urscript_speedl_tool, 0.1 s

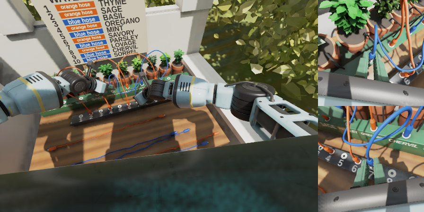R -114 539 465, -54 71 45, 65 1 76, 13. L -266 512 517, 32 72 62, 89 0 -46, 13. Base. Camera 619, 0 80 60, 100 0 0

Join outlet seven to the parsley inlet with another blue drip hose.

speedl(in_tool([-0.002, 0.008, 0.011, 0.00, 0.00, 0.00]), a=5) # right
rq_move(255) # right
speedl(in_tool([0.000, 0.000, 0.000, 0.00, 0.00, 0.00]), a=5) # left
rq_move(255) # left
set_base([0.000, 0.000, 0.00])
